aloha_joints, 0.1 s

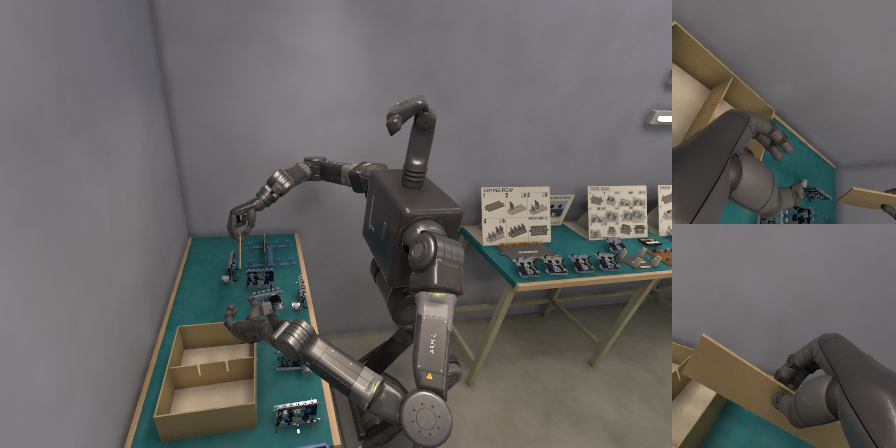R joints 67 61 -66 126 47 -57 79, 471 -148 1095, 18 45 -87, 98 -3 19, 0, tips 15 40 123, 24 51 125, 6 52 124, -10 43 56, -22 42 51. L joints 21 49 -37 116 60 -27 101, 460 90 1032, 14 -99 -7, -88 -15 45, 35, tips 15 -22 125, 24 -72 125, 6 -72 125, -10 -41 66, -21 -40 59. Torso joints 373. Base. Camera 402 788 1686, -22 -84 -50, -98 21 8
[0.371, 0.861, -0.653, 2.020, 1.040, -0.472, 1.767, 0.37, 0.015, -0.022, 0.125, 0.024, -0.072, 0.125, 0.006, -0.072, 0.125, -0.010, -0.041, 0.066, -0.021, -0.040, 0.059, 1.165, 1.064, -1.147, 2.197, 0.826, -0.991, 1.371, 0.00, 0.015, 0.040, 0.123, 0.024, 0.051, 0.125, 0.006, 0.052, 0.124, -0.010, 0.043, 0.056, -0.022, 0.042, 0.051, 0.373, 0.000, 0.000, 0.000]

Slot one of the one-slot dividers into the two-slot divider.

[0.371, 0.860, -0.653, 2.020, 1.040, -0.472, 1.767, 0.37, 0.015, -0.022, 0.125, 0.024, -0.072, 0.125, 0.006, -0.072, 0.125, -0.010, -0.041, 0.066, -0.022, -0.040, 0.058, 1.116, 1.045, -1.115, 2.159, 0.873, -0.921, 1.471, 0.00, 0.021, 0.077, 0.102, 0.018, 0.031, 0.113, 0.004, 0.031, 0.110, -0.010, 0.043, 0.056, -0.021, 0.042, 0.051, 0.373, 0.000, 0.000, 0.000]
